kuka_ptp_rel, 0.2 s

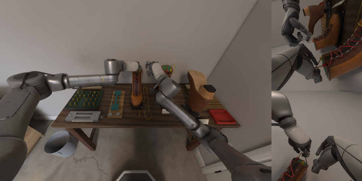R joints 31 29 -34 116 -18 -39 55, 700 -76 303, 80 35 -49, 46 18 87, 6, tips 17 35 122, 19 67 124, 6 47 80, -11 44 71. L joints 74 48 -78 103 15 -25 1, 769 8 283, 91 -8 -41, 8 100 -4, 6, tips 17 -35 122, 18 -67 124, 7 -47 80, -11 -43 71. Torso joints 671. Base. Head 0 42. Camera 140 0 617, 74 0 -67, 0 -100 0

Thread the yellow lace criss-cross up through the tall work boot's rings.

R: GRIP(5.9)
L: PTP_REL {A1 0.36, A2 1.99, A3 0.23, A4 3.76, A5 0.19, A6 -1.87, A7 0.68}
L: GRIP(5.4)
